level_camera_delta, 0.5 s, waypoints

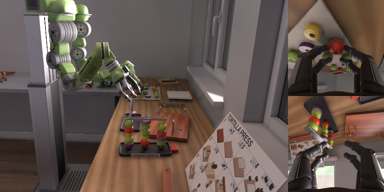R -42 339 1120, 59 79 -17, 28 0 96, 44, tips 18 -30 147, 18 30 147, -18 30 146, -18 -30 147. L -33 540 1892, 31 85 43, -81 -1 59, 38, tips 19 26 147, 18 -28 146, -18 -19 145, -18 18 145. Base. Camera 585, 1 29 96, 100 -2 0

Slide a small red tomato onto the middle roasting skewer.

R500500500500500500501t500500500i500500500m500500500r500500500 L500420455500510500485t500493498i500510498m500501500r500499500
